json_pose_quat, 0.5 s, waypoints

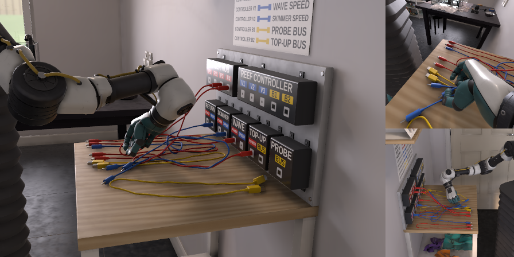R 322 -352 40, -44 21 -87, 44 90 0, 13, tips 17 27 106, 18 67 108, 7 44 74, -10 40 66, -22 39 60. Base. Camera -252 -1156 373, 69 68 -26, 70 -71 1
{"arm": {"position": [0.322, -0.352, 0.040], "rotation": [0.247, -0.219, -0.942, -0.057], "gripper": 0.013, "thumb": [0.017, 0.027, 0.106], "index": [0.018, 0.067, 0.108], "middle": [0.007, 0.044, 0.074], "ring": [-0.010, 0.040, 0.066], "little": [-0.022, 0.039, 0.060]}, "base": [0.000, 0.000, 0.000]}

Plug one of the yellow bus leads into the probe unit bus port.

{"arm": {"position": [0.302, -0.338, 0.027], "rotation": [0.261, -0.243, -0.934, 0.018], "gripper": 0.014, "ring": [-0.010, 0.041, 0.066], "little": [-0.021, 0.039, 0.059]}}
